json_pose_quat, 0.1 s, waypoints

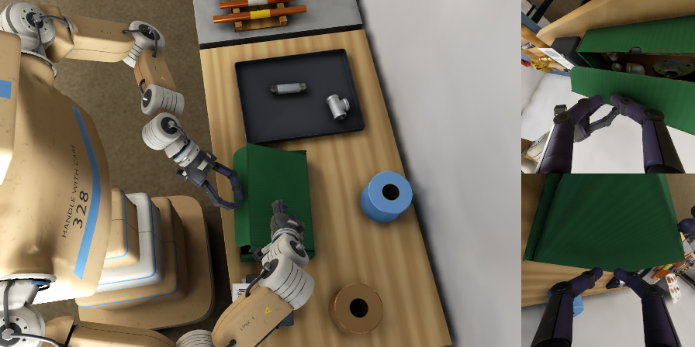R 510 -76 141, 18 57 -80, -48 76 44, 15, tips 0 -16 146, 0 16 146. L 395 -26 154, 61 -59 -53, 45 81 -38, 11, tips 0 12 144, 0 -16 146. Base. Camera 393 -334 1181, 6 33 -94, 99 -15 1
{"right": {"position": [0.510, -0.076, 0.141], "rotation": [0.161, -0.215, 0.924, 0.274], "gripper": 0.015, "thumb": [0.000, -0.016, 0.146], "index": [0.000, 0.016, 0.146]}, "left": {"position": [0.395, -0.026, 0.154], "rotation": [0.396, 0.134, 0.864, -0.281], "gripper": 0.011, "thumb": [0.000, 0.012, 0.144], "index": [0.000, -0.016, 0.146]}, "base": [0.000, 0.000, 0.000]}

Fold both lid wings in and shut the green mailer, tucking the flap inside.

{"right": {"position": [0.506, -0.077, 0.135], "gripper": 0.016, "thumb": [0.000, -0.017, 0.146], "index": [0.000, 0.017, 0.146]}, "left": {"position": [0.406, -0.023, 0.124], "rotation": [0.446, 0.145, 0.841, -0.271], "gripper": 0.020, "thumb": [0.000, 0.021, 0.147], "index": [0.000, -0.017, 0.147]}}
